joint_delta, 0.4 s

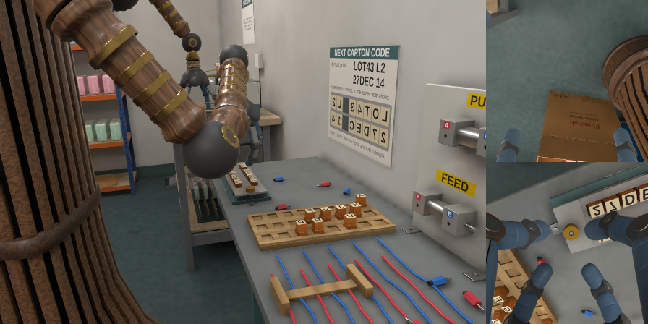R joints 1 35 -73 110 37 -115 50, 398 183 961, 1 1 -100, 80 60 1, 60, tips 0 -40 179, 40 0 179, 0 40 179, -39 0 179. L joints 107 119 -142 115 106 -34 143, 211 744 1023, 0 0 -100, 93 -38 0, 195, tips 0 110 179, 110 0 179, 0 -110 179, -110 0 179. Torso joints 476. Base. Camera 413 -862 1271, -1 96 -30, 100 -1 -5

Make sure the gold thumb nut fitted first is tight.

R511558461532584500576501t500500500i500500500m500501500r500500500 L500500500500500500500500 B500500500
